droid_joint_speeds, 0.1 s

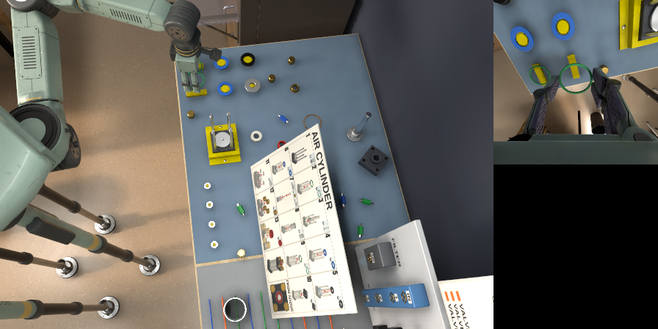R joints -52 110 80 117 68 89 -11, 633 -75 928, 0 0 -100, -83 -56 0, 55. Torso joints 617. Base. Camera 246 -566 1938, 26 19 -95, 64 -77 2

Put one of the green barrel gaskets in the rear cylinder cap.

[0.27, 0.17, -0.41, -0.22, -0.33, 0.35, -0.41, 0.59, 0.001, 0.000, 0.000, 0.00]
